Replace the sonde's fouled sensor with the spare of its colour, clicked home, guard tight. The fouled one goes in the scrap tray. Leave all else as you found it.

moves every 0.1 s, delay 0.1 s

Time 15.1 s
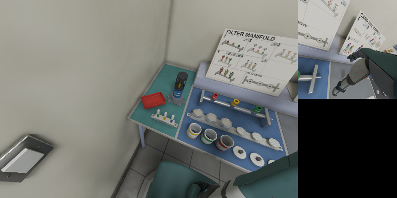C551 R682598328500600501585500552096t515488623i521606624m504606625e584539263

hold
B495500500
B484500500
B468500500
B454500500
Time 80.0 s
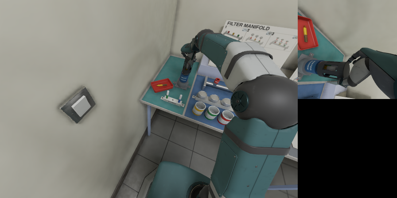C551 R561596412547582533442500581035t514512624i516578626m506545562e553541285

R500504499
R500504499
R500504500t503517498
hold
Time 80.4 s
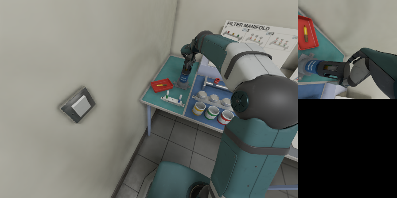C551 R561597412547582534442499581035t513512624i516578626m506545562e553541285

R500504501499500500500
hold
R500503501
R500499500
R500496500
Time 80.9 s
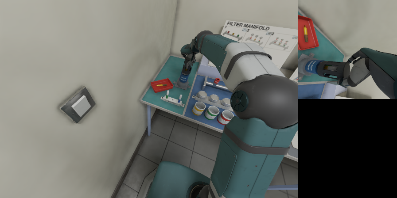C551 R561597412547582533442500581035t514511624i516578626m506545562e553541285

R500496500
R500497500
hold
hold
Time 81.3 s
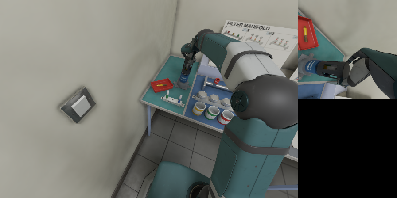C551 R561596412547582533442500581035t515511624i516578626m506545562e553541285

R501500502
R501501503
Rt503517498i500484497
R500502501
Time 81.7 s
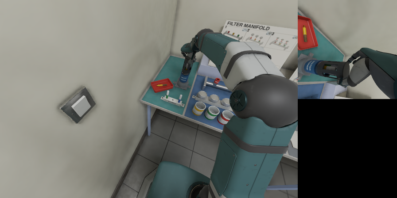C551 R561596413547582533442500581035t516511624i516578626m506545562e553542286

R500503500
R500505500
R500504499
hold
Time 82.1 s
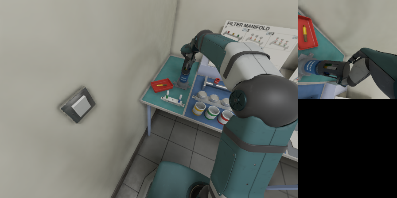C551 R561597413547582533442500581035t517512624i514578625m506545562e553542286

Rt500516498i502483497
hold
hold
R500499501
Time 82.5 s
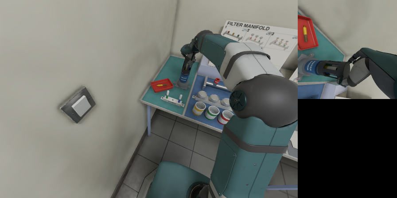C551 R561597413547582533442500581035t515512624i514578625m506545562e553542286

R500495501
R500495500
R500496499
hold
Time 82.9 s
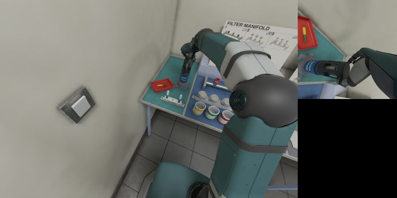C551 R561596413547582533442500581035t516512624i515578625m506545562e553542286

hold
R501501499
R501502498
R501502498
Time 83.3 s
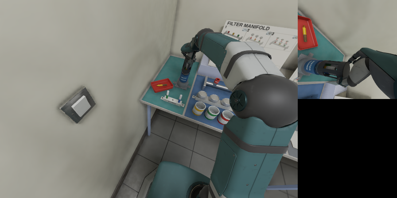C551 R561596413547582533442500581035t516512624i515578625m506545562e553542286

R500503499
R500504500
R500505500t499517498
hold
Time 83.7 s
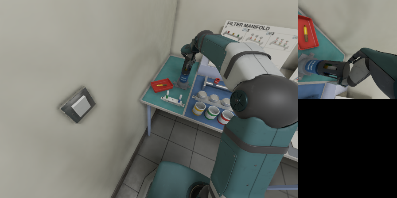C551 R561598412547582533442500581035t516512624i515578625m506545562e553542286

hold
R500500500
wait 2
R500501500
R500503500
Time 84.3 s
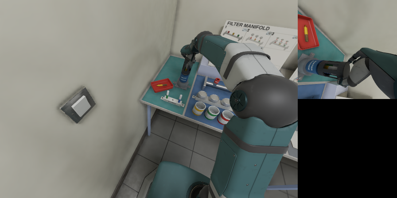C551 R561598413547582533442500581035t515512624i515578625m506545562e553542286

R499504499
R499503500499501501500
R500500501496506506500
R502499502493513513500
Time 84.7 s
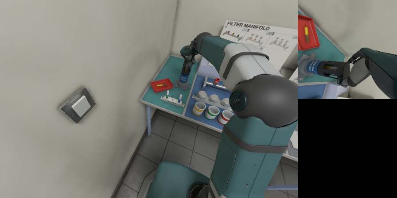C551 R561599413546583532443500582035t515512624i515578625m506545562e553542286

R504498503490522521500
R505498503489529526500
R506499503492534528500
R506499502495537528500
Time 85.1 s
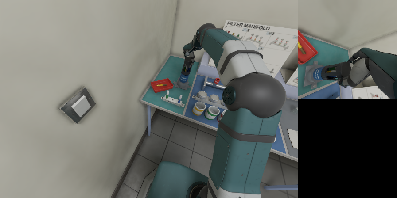C551 R561599413525597507473499596035t514512624i515578625m506545562e554546292

R506499500499539529500
R506500498503539528500
R506501496508539528500t503516498
R505502495511537528500
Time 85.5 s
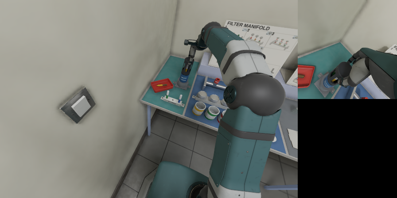C551 R562599413482598507534499594034t513512624i515579625m506545562e556546292

R505502494516534528500
R504503493519531527500
R503503493520525524500
R502504494520519520500
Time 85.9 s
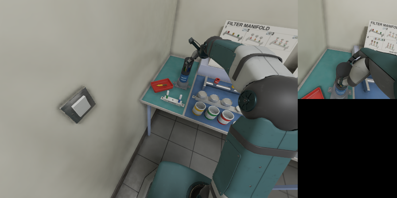C551 R562599412459583538568500573034t514513624i515579625m506545562e556541284

R501503494518513515500
R501502495514509511500
R500502497508505506500
hold
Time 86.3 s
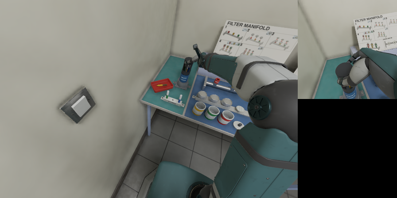C551 R563600412453562563580500560034t515513624i515579625m506545562e556538278

hold
R499500498500500500500
hold
Rt501512499i501486498
R499499499498499498500t500504500i500495500
R499497500495497495500t500499500i500501500
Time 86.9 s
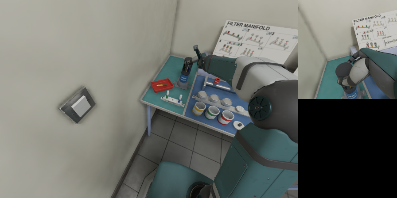C551 R563600412453562563580500560035t515512624i515579625m506545562e556538278

R499495502485490486500t500497500i500503500
R500494503476481477500t500495500i500505500
R502495502473471469500t500483500i500517500m500499505
R504496499474463465500t500486500i500515500m500499506
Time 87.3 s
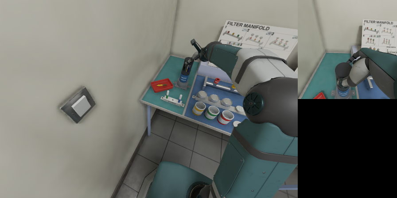C551 R563599411464588531563498578045t515506625i515587626m506545563e557541284

R506497495480459465500t500491500m500501507
R506498491486460468500m500500506
R503499486493472479500m500500506
R499499482497487490500m500499504
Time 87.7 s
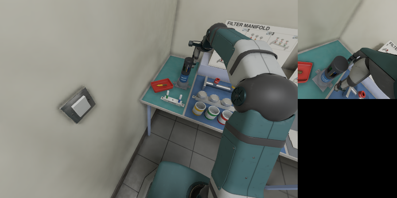C551 R567599407498600501515500599059t515497625i515597625m506544572e557544289

R498499477
R497499474i500498500m500500501
R492499474500499500500i502493502
R484500478500498500500i503492502
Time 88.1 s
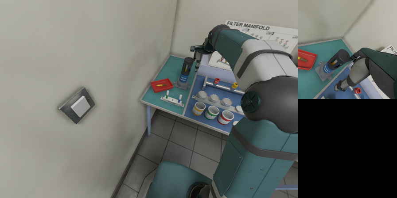C551 R567598397500600500512500599060t515497625i512600624m506544574e556539280

R477500487500496500500i505494502
R473501496500495500500
R472502507499495500500i505502500
R477502516499496500500i504507500
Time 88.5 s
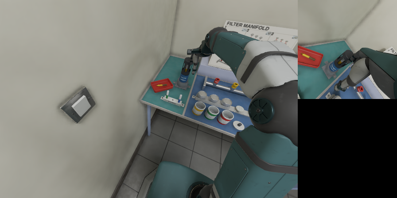C551 R559598394500600500507500600054t515497625i515588627m506544574e554537277

R486502522i503509499
R494502525500499500500i501514498
R505502525500501500500i501515497
R515501522500503501500i499514497
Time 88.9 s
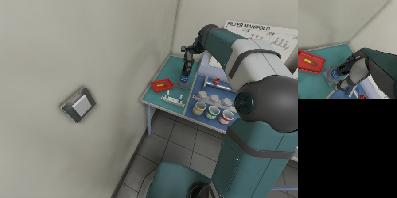C551 R555598403501600499504501600058t515497625i521595626m506544574e554542285

R523500514501504501500
R525500505501505500500i496504499
R524500495501505500500i495499500
R520500487i495495501
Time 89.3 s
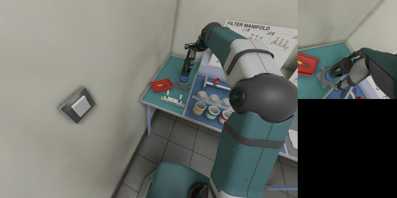C551 R563599406500600500509500600064t515497625i519608623m506544574e556543288

R514499479500503500500i496491502
R506499475i496488503
R495500475i499485504
R486500479500499500500i502485504
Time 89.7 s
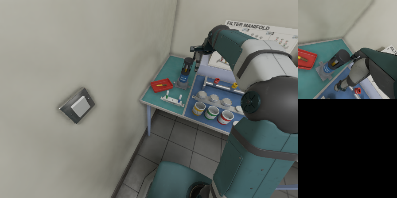C551 R566599397500600500512500599061t515497625i510602623m506544574e556539280

R477501487500497500500i503488503
R472502496500495500500i503493502
R474501507500495500500i503500501
R479501515500496500500i503504500
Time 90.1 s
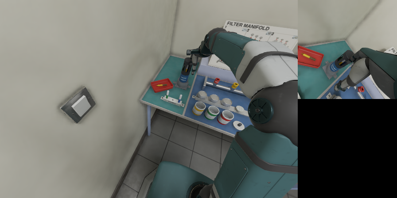C551 R558599394500600500507499600054t515497625i514587627m506544574e554537277

R487501521i503507499
R494501525500499500500i502513498
R504502525500501500500i501517498
R515502522500502500500i499518497
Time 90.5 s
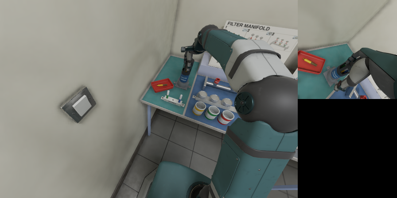C551 R555599403500600500504500600055t515497625i520590627m506544574e554541285

R524501513500504501500i498514497
R527500505500505501500
R525499494501505501500i496501499
R521499486501504500500i496496501
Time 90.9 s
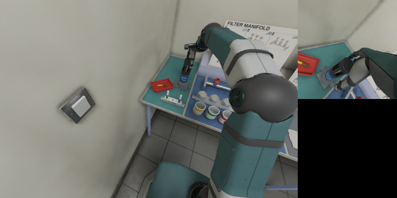C551 R563599406500600500509500600064t515497625i519608623m506544574e556543288

R514500479500503500500i496492502
R507500477500502500500i496488503
R502500483i499485504
Ri502484504
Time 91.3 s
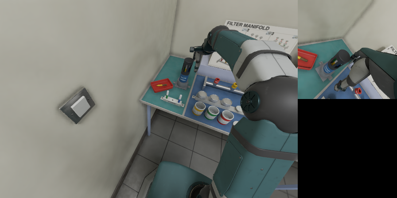C551 R567599399500600500512500599061t515497625i511603623m506544574e556540282

Ri503487503
R497501500i504491502
hold
R497500499i504497501
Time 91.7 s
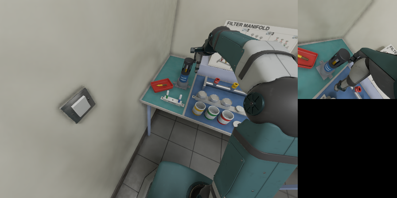C551 R567599398500600500512500599056t515497625i512592625m506544574e556539281

R492501493500499500500i504500501
R485501487500498500500i505502501
R478501488500497500500i505503501
R474501496499496500500i505505500
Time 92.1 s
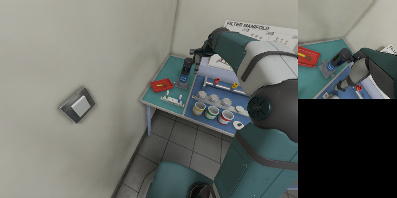C551 R563599394500600501510499599055t515497625i515588627m506544574e555537277

R475502507499495500500i504508499
R478502515500496500500i502509499
R486501521i501512498
R494501526i501515497
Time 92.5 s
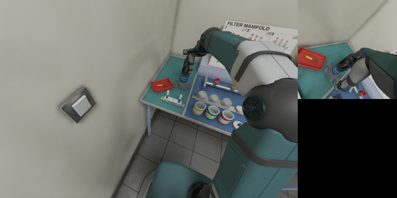C551 R556599397500600500505500600054t515497625i519587628m506544574e554538279

R505501525i500516496
R513501523500502500500i499515496
R510500520i497510497
R502500518501500500500t500505500i494495500
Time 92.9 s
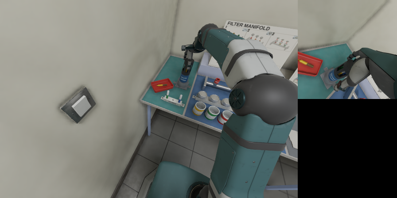C551 R557599406500600500505500600062t515497625i520603624m506544574e554543288

R497500512501496497500t500502500i496491502
R500499506501490493500t501511501i498481503m500500498
R504500502502478483500t500504500i499491501m500500501
R504501501505467474500m500500501
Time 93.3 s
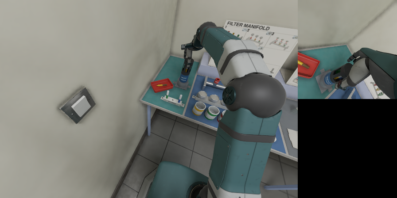C551 R558599410512599502489499599047t515504625i516589626m506544573e554546292

R504503500510461467500t500501499i500498499m500500501
R504503498515461464500t500502500
R503505497522466463500t500501500i500499500
R501505496525473465500t500510500i500489500m500500498
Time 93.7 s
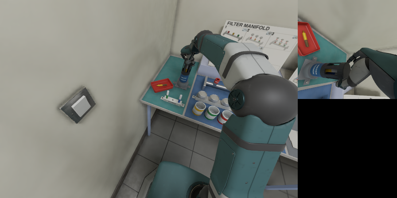C551 R560600412548579537440498580045t515506625i515587625m506544574e553541284

R500504497517484477500t500503500i500494500m500499500
Rt500503500i500495500
Rt500502500i500501500m500500501
R500500499500500500500
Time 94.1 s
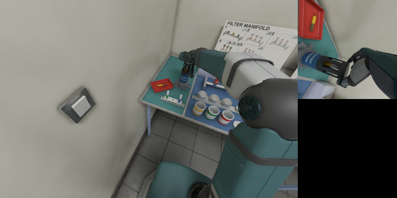C551 R561600412555562556429500570037t515510625i515582625m506543574e552538279

hold
R500500500t500503500
Rt500504500
Rt500503500i500496500
Rt501514498i501484499m500500498
Rt502525495i503474496m500500497
Rt502529494i503472494m500500497
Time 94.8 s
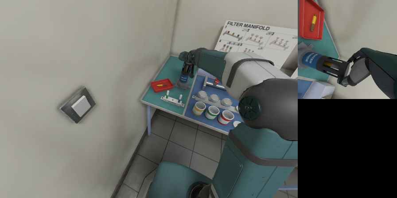C551 R561601411555562556429500570033t515514625i515581626m506544573e552538279

Rt502530493i503470493m500500497
Rm500500497
Rt502530493m500500497
Rm500500497
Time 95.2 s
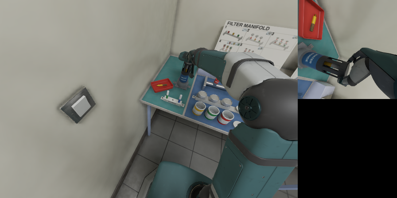C551 R561601411555562556429500570033t515514625i515580625m506544569e552538279

hold
Rm500500497
hold
R501500501500501501500m500500497
R501499501496503505500
R501498502491507510500
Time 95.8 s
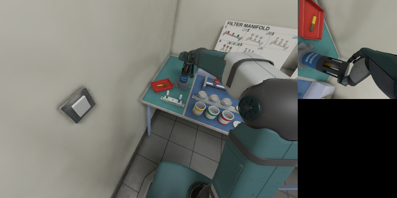C551 R561601412555563555430500571033t515514625i515580625m506544565e552539280

R502497503487511515500m500501498
R502497503486514517500
R503497504487516519500
R503497504488518519500
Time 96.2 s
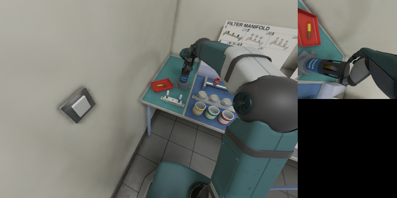C551 R560600412547582534442500581033t513514625i515580625m506545563e553542286

R504497503490520519500
R505497503491521518500t506531493i502472494
R505498502493520516500
R505498502495518514500t509531493
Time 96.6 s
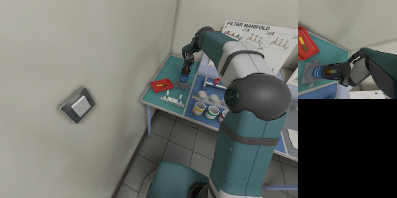C551 R560600412529595511466500594033t510514624i516579625m506545562e554546293

R505498501497516512500
R505499500498513509500t511531493i502473494
R505499500499507505500
Rt514531493
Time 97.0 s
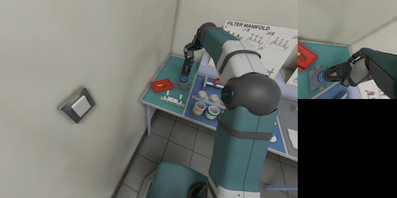C551 R560600412516599503485500599033t508514624i516579625m506545562e555548295

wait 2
Rt508516498i500486498
Rt499500500i500499500
Rt500498500i500502500
R504499499t500496500i500504500
Rt503489499i500510500m500499503
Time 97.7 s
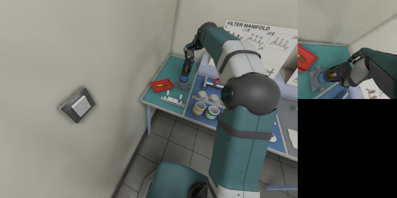C551 R561600412516599502486500599037t508511624i516582625m506545562e555548295

Rt505487500i499515500m500499507
Rt506491500i499511500m500498508
Rt504497501i499503500m500499507
R501500500t503501500m500500505
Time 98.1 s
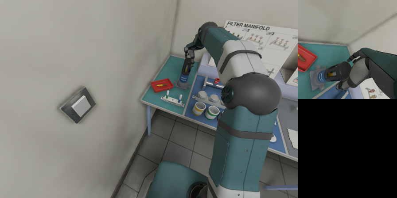C551 R561600412516599502486500599053t513500624i516594625m506543570e555548295

Ri500497500
R500492500m500501502
R500479499i500499500
R500466493m500500501
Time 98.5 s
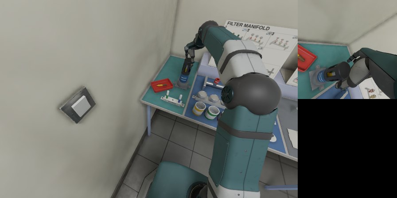C551 R561596412516599502486500599051t515502624i515592625m506544574e555548295

R499460483
R498462473
R498469467
R498477468
